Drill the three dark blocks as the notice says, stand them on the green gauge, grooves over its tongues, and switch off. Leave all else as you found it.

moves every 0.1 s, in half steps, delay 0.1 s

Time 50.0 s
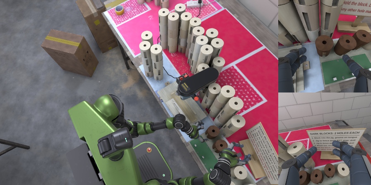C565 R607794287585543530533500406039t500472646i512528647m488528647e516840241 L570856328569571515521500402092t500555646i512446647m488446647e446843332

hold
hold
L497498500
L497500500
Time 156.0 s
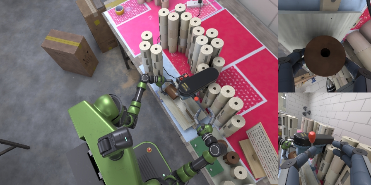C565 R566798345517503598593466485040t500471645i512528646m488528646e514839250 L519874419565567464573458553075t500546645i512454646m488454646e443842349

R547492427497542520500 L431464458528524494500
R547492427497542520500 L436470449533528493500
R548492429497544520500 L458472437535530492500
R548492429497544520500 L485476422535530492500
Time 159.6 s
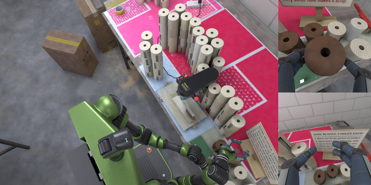C565 R606793292585542531534500406040t500471645i512528646m488528646e515840243 L587865273571571503504500400075t500546645i512454646m488454646e467838320

hold
hold
hold
hold
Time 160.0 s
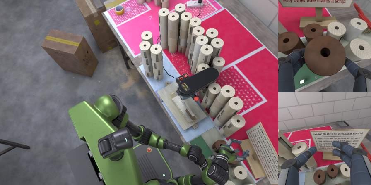C565 R606793292585542531534500406040t500471645i512528646m488528646e515840243 L587865273571570503504500400075t500546645i512454646m488454646e467838320

R495498503 L495496503
hold
hold
hold
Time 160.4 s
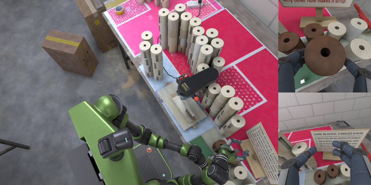C565 R605793292585542531534500406040t500471645i512528646m488528646e515840243 L587865273571570503504500400075t500546645i512454646m488454646e467838320

hold
hold
hold
hold
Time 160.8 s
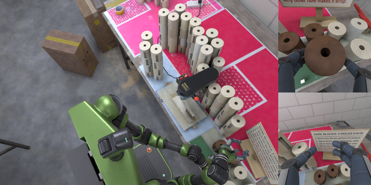C565 R605793292585542531534500406040t500471645i512528646m488528646e515840243 L587865273571570503504500400075t500546645i512454646m488454646e467838320

L497514500499500502500
L497532498500500503500
L496544499
L494544498
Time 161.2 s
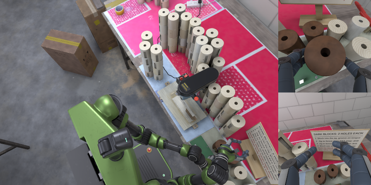C565 R605793292585542531534500406040t500471645i512528646m488528646e515840243 L587869273570571503504500400075t500546645i512454646m488454646e467838320

L491538498
L490530497
L491518498
hold
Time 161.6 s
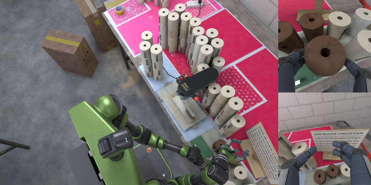C565 R605793292585542531534500406040t500471645i512528646m488528646e515840243 L586875273570571503504500400075t500546645i512454646m488455646e466838320

L497500500
hold
hold
hold
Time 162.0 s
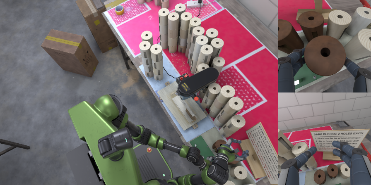C565 R605793292585542531534500406040t500471645i512528646m488528646e515840243 L586876273570571503504500400075t500546645i512454646m488454646e466838320

hold
hold
hold
hold
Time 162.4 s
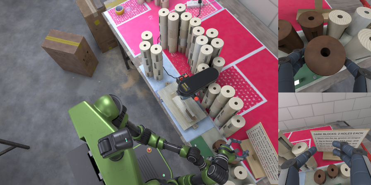C565 R605793292585542531534500406040t500471645i512528646m488528646e515840243 L586876273570571503504500400075t500546645i512454646m488454646e466838320

hold
hold
hold
hold
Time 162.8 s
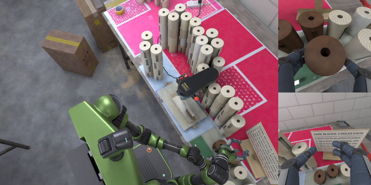C565 R605793292585542531534500406040t500471645i512528646m488528646e515840243 L586876273570571503504500400075t500546645i512454646m488455646e466838320

hold
hold
hold
hold
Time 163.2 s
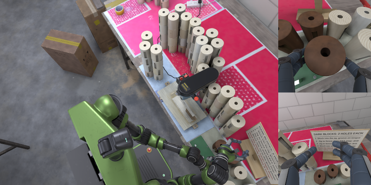C565 R605793292585542531534500406040t500471645i512528646m488528646e515840243 L586876273570571503504500400075t500546645i512454646m488455646e466838320

hold
hold
L497500500t500478498i500518499m500517498
Lt500495500i500504500m500504500
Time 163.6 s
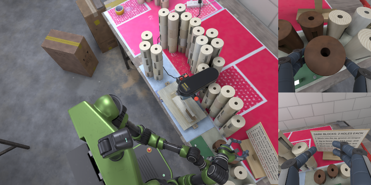C565 R605793292585542531534500406040t500471645i512528646m488528646e515840243 L586876273570571503504500400075t500546645i512454646m488454646e466838320

Lt500501500i500499500m500499500
Lt500502500i500498500m500498500
Lt500503500i500497500m500497500
Lt500505500i500496500m500495500
